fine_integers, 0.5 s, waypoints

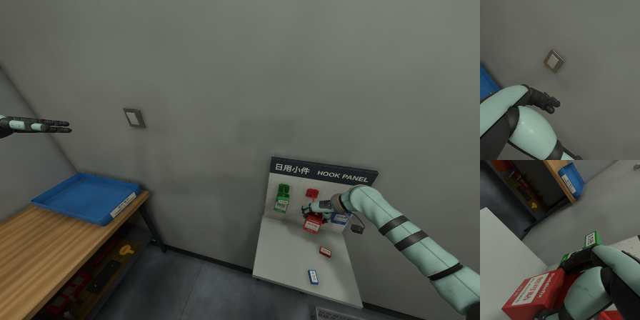R 528 -153 212, 17 -3 -99, 18 98 0, 51, tips 12 6 105, 17 70 105, 3 70 105. L 279 466 624, 67 -70 -26, -63 -72 30, 81, tips 13 10 103, 18 -89 104, 3 -89 105. Base. Camera 82 24 751, 80 21 -57, 26 -97 0
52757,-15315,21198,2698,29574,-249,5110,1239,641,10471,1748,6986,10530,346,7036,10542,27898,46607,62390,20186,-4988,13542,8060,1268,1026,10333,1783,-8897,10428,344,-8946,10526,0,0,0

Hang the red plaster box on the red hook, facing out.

54314,-15101,21364,-91,29676,36,3613,1245,932,10476,1733,6881,10525,346,6994,10533,27946,46656,62382,20183,-4994,13544,8060,1267,1025,10333,1783,-8896,10429,344,-8945,10527,-1,-1,0
